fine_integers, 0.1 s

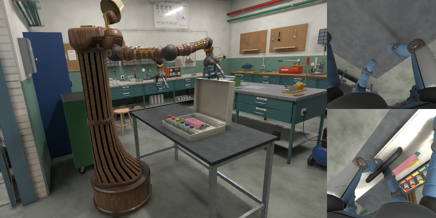R 881 -246 412, 23 8 -97, -93 -26 -24, 0, tips 0 -9 178, 131 0 169, 0 8 178, -131 0 169. L 495 231 279, 0 -1 -100, -94 -34 0, 44, tips 0 32 179, 144 0 160, 0 -32 179, -146 0 158. Base. Camera 203 -1811 590, 14 96 -26, 99 -16 -5
88063,-24627,41193,-23365,17716,-2044,0,0,-889,17826,13110,-14,16891,18,764,17819,-13123,5,16883,49548,23052,27935,25629,-18080,76,4390,0,3192,17878,14371,8,15967,11,-3158,17856,-14595,-1,15767,0,0,0

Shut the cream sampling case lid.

87499,-24801,41302,-23292,17673,-2005,0,0,-683,17745,13072,-14,16915,19,388,17637,-13113,5,16892,49540,23043,27943,25628,-18081,79,4396,0,3220,17892,14695,8,15647,11,-3144,17858,-14500,-1,15818,0,-10,1
